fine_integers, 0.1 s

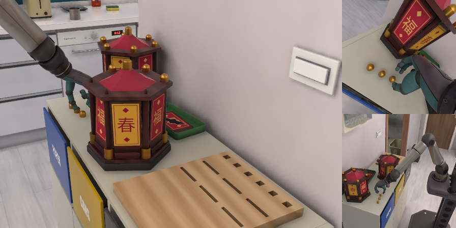R 525 308 943, 0 0 -100, 100 6 0, 33, tips 15 23 125, 24 71 125, 6 70 126, -10 41 66, -22 39 60. Base. Camera 155 -830 1450, 48 77 -42, 85 -52 2
52460,30770,94276,-21521,-22874,10,3295,1462,2256,12453,2443,7091,12511,627,7011,12570,-1020,4066,6552,-2164,3876,5967,0,0,0

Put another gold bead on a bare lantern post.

52448,30788,92679,-21517,-22888,18,3341,1474,2264,12455,2440,7096,12509,629,7005,12573,-1024,4071,6539,-2083,3894,5898,2,1,-3
